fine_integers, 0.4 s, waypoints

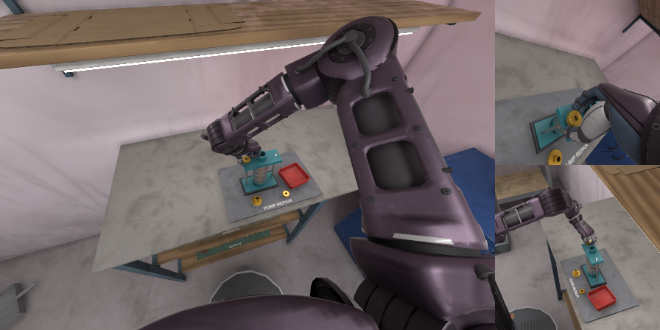R 492 -48 1090, 0 0 -100, 70 -71 0, 31, tips 13 17 104, 20 61 105, 5 61 106, -8 34 55, -18 32 50. Base. Head -7 52. Camera 126 -8 1521, 62 -8 -78, -12 -99 0
49220,-4777,109038,29047,11881,3,3089,1301,1742,10430,2008,6066,10538,510,6116,10569,-813,3372,5545,-1756,3231,5036,0,0,0,-1219,9006

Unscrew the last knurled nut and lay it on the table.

49195,-4975,109038,29113,11735,-92,2369,1301,2242,10430,2008,5566,10538,510,5516,10469,-816,3376,5543,-1736,3231,5052,1,-22,0,-1151,9017
